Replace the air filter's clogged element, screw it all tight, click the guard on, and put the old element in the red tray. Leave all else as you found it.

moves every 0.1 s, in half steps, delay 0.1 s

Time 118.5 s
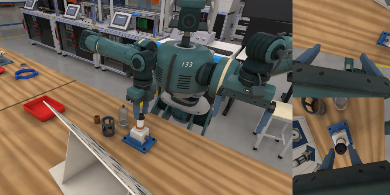C531 R501606392500600500547500588037e447554443 L572581356499600500417499556110e639535387

R500500500500388500500
R500500500500390500500
R500498500498390500500e498514496
R500498500500390500500
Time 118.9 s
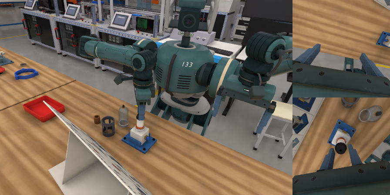C531 R501606392500600500466500594037e446559441 L571581356499600500417499556110e639535387

R500498500500390502500
R500500498500390500500
R502500500500390500500
R500500500500402500500
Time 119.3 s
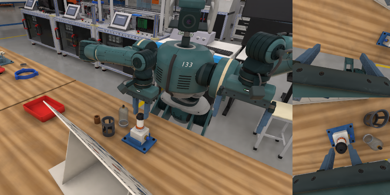C531 R501606392500600500408500539037e445563440 L571580356499600500417499556110e639535387

R500500500500420500463
R500500500500450502500
hold
hold
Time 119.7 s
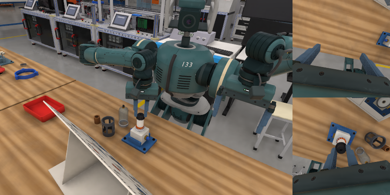C531 R501606392500600500400500501025e445565439 L571580356499600500417499556110e639535387

R502500500500502500500
R502500500500524500500e500488504
R502500500500554500500
R502500500500582498500
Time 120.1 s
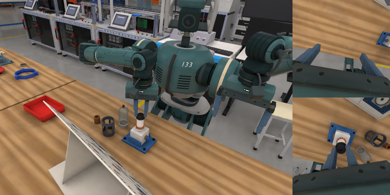C531 R501606392500600500401500513025e445564440 L571580356499600500417499556110e639535387

R502500500500600498500
R502500500500610500500
R500500500500612500500
R500500500500610498500e501478508
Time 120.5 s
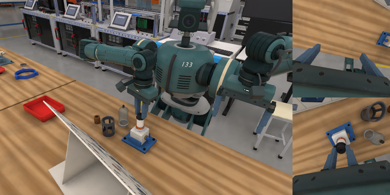C531 R501606392499600500445499584025e446560441 L571581356499600500417499556110e639535387

R500500500498610500500
R500500502500612500500
R500500502500610500500
R500500502500610500500
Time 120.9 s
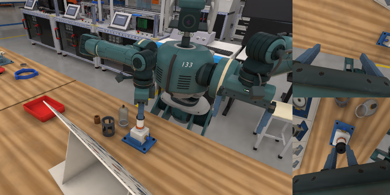C531 R501606391500600500524500597025e447555442 L572581356499600500417499556110e639535387

R500500502500610500500
R500500502500610500500e505472510
R500500504500610500500
R500502504500610500500
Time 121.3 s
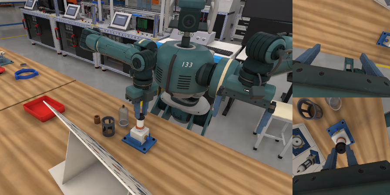C531 R501606391500600500588500547025e448550444 L571581356499600500417499556110e639535387

R500502504500610500500
R500502504500612500500
R502502504502612500500e513468509
R502502504502610500500
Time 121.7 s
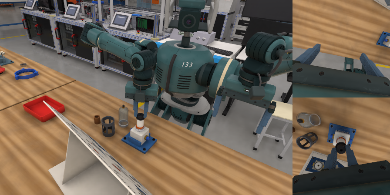C531 R501606391500600500594500466025e450544446 L571581356499600500417499556110e639535387

R502502504502610500500
R502502504502610498500
R502502504500610498500
R502502504500610500500
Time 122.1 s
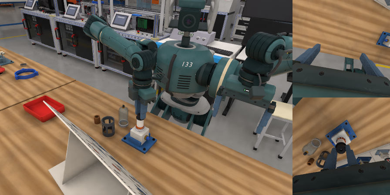C531 R501606391500600500539500408025e453538448 L571581356499600500417499556110e639535387

R502502504500610500500e525464512
R502502504500598500500
R502502502500580500500
R502502502500548500500
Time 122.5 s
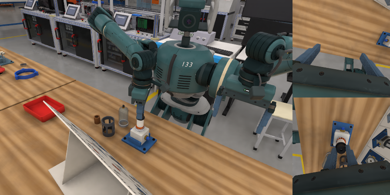C531 R501606391500600500468500405025e458532450 L571581356499600500417499556110e639535387

R502502502500518500500
hold
hold
R500500500500500500500
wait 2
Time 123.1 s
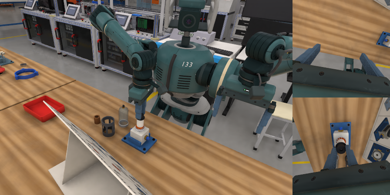C531 R501606391500600500459500409025e459531450 L571581356499600500417499556110e639535387

hold
R500500500500498500514
R500500500500498500512
R500500500500500500500
hold
R500500500500492500500
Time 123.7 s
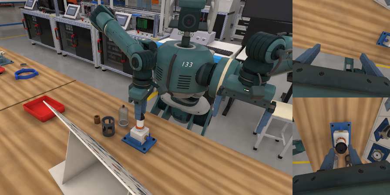C531 R501606391500600500460500408037e459531450 L571581356499600500417499556110e639535387

R502502502500466500500
R502502502500438500500
R500502500500412500500
R500500500500396500500
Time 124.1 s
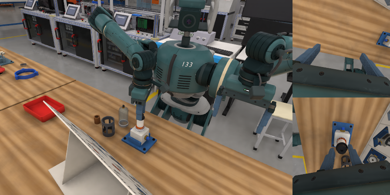C531 R501606392500600500492500400037e455535449 L571581356499600500417499556110e639535387

R500500500500392500500
R500500500500390500500
R500500500500390500500
R500500500500390500500
